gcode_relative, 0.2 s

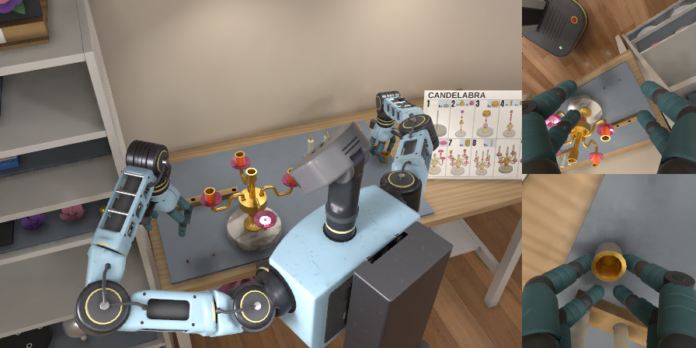R 430 -655 39, 0 0 -100, -12 99 0, 25, tips 19 -21 130, 19 20 131, -19 12 128, -19 -13 128. L 383 219 360, 6 -9 -99, 81 58 0, 65, tips 18 40 131, 19 -41 131, -19 -40 131, -19 40 131. Base. Camera -411 583 1285, 57 -46 -68, -65 -76 -3

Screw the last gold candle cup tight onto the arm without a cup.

T1 G91 G1 X-0.4 Y0.7 Z5.8 A0.0 B0.0 C0.0 S8.0
T1 M100 (thumb) 0.0 9.9 -5.8
T1 M100 (index) 0.0 -13.8 -10.6
T1 M100 (middle) 0.0 -12.6 -9.9
T1 M100 (ring) 0.0 12.9 -9.8
T2 G91 G1 X0.0 Y0.0 Z0.0 A0.0 B0.0 C0.0 S65.5
